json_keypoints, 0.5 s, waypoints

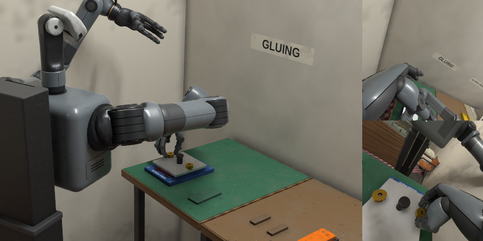R 534 -90 55, 0 -1 -100, -82 57 0, 26, tips 16 25 123, 25 68 124, 6 67 124, -13 41 67. L 580 21 476, -21 -90 -39, -95 10 29, 96, tips 17 13 122, 29 -106 123, 6 -107 125, -18 -107 121. Camera -1000 -973 866, 82 45 -36, 49 -87 3
{"right": {"points": [534.5, -89.3, 174.8, 553.1, -103.2, 54.8, 515.2, -76.9, 54.8], "thumb": [16.5, 24.7, 123.2], "index": [25.4, 68.0, 124.5], "middle": [5.6, 66.7, 124.4], "ring": [-13.1, 40.5, 66.8]}, "left": {"points": [605.3, 128.5, 522.8, 524.5, 26.7, 493.0, 635.1, 14.9, 459.7], "thumb": [16.9, 12.6, 122.0], "index": [29.1, -106.0, 123.5], "middle": [5.6, -106.9, 124.6], "ring": [-18.0, -107.0, 121.0]}}

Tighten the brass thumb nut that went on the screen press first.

{"right": {"points": [534.4, -89.1, 174.8, 548.5, -100.0, 54.8, 519.7, -80.0, 54.8], "thumb": [17.3, 33.3, 121.5], "index": [25.2, 61.2, 124.5], "middle": [5.6, 60.7, 122.9], "ring": [-13.2, 40.5, 66.9]}, "left": {"points": [605.2, 128.2, 522.9, 524.4, 26.5, 493.0, 634.9, 14.6, 459.8]}}
